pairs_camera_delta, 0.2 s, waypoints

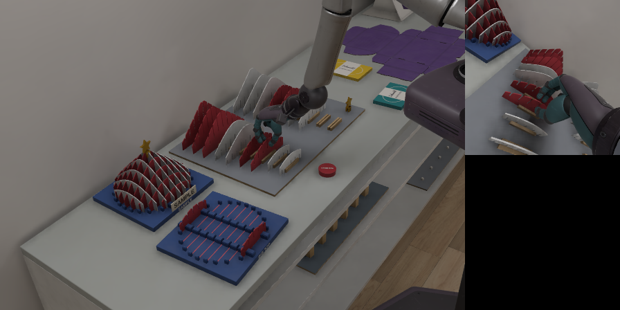R 100 -44 1668, -6 76 65, -79 -43 43, 17, tips 15 30 124, 24 63 126, 6 62 126, -10 40 66, -22 39 59. Base. Camera 997, -7 -82 -57

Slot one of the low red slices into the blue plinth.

position x=+1 y=+2 z=+2 grip=+1 thumb thumb_x=+0 thumb_y=+0 thumb_z=+0 index index_x=+0 index_y=+0 index_z=+0 middle middle_x=+0 middle_y=-1 middle_z=-1 ring ring_x=+0 ring_y=+0 ring_z=+0 little little_x=+0 little_y=+0 little_z=+0 | base forward=+0 left=+0 turn_left=+0.0
